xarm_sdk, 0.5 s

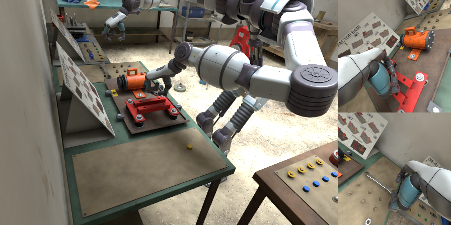R 646 -461 176, 0 -1 -100, 100 9 0, 23, tips 24 28 134, 25 88 135, 8 54 93. L 595 77 96, 0 0 -100, -83 55 0, 5, tips 24 -39 133, 27 -73 136, 9 -55 81. Base. Camera 979 856 608, -42 -70 -57, -89 44 12
right.set_servo_cartesian([645.8, -461.1, 176.0, 179.9, 0.4, 95.1])
right.set_gripper_position(164)
right.move_thumb(23.9, 27.8, 133.5)
right.move_index(24.9, 88.4, 135.3)
right.move_middle(8.4, 54.1, 92.9)
left.set_servo_cartesian([595.4, 77.1, 95.6, 179.9, -0.1, -123.6])
left.set_gripper_position(36)
left.move_thumb(24.3, -38.5, 133.4)
left.move_index(27.3, -73.2, 135.7)
left.move_middle(8.6, -54.6, 81.5)
base.move(0.0, 0.0, 0.0)

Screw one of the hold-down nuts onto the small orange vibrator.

right.set_servo_cartesian([645.7, -461.3, 175.6, 179.9, 0.3, 95.1])
right.set_gripper_position(168)
right.move_thumb(24.0, 27.3, 132.7)
right.move_index(24.6, 88.6, 135.3)
right.move_middle(8.4, 54.1, 92.4)
left.set_servo_cartesian([624.6, -28.7, 78.4, 179.8, 0.3, -114.2])
left.set_gripper_position(0)
left.move_thumb(25.0, -42.3, 132.1)
left.move_index(27.8, -69.7, 134.3)
left.move_middle(8.6, -54.6, 81.4)
